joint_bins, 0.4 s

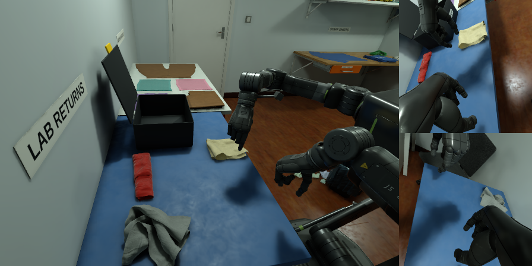R joints 100 51 -79 99 99 -70 -12, 519 -170 147, -4 -9 -100, 50 86 -10, 25, tips 15 20 125, 15 74 125, 6 44 74, -10 41 66, -22 39 59. L joints 98 35 -77 111 86 -74 15, 451 48 137, -7 12 -99, -49 86 14, 24, tips 15 -20 124, 15 -74 126, 7 -43 75, -10 -40 66, -22 -39 59. Torso joints 188. Base. Camera 812 409 577, -19 -82 -53, -98 19 5

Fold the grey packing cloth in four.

129 127 128 129 127 128 131 65 128 128 128 128 128 128 128 128 128 128 128 128 128 128 128 128 131 129 130 129 129 127 64 128 128 128 128 128 128 128 128 128 128 128 128 128 128 128 128 128 126 128
